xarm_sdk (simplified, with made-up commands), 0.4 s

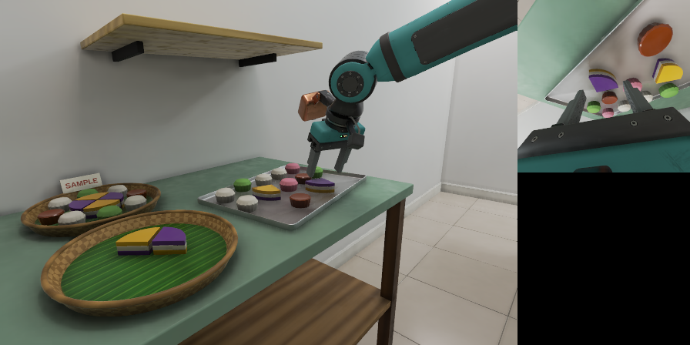R 591 111 66, 41 -12 -90, 28 96 0, 68. Camera 144 637 241, 78 -57 -25, -60 -80 -4
arm.set_servo_cartesian([590.7, 111.2, 65.7, -179.7, 25.4, 164.2])
arm.set_gripper_position(527)

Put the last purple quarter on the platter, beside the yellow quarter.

arm.set_servo_cartesian([592.9, 110.9, 60.2, -179.7, 25.4, 165.5])
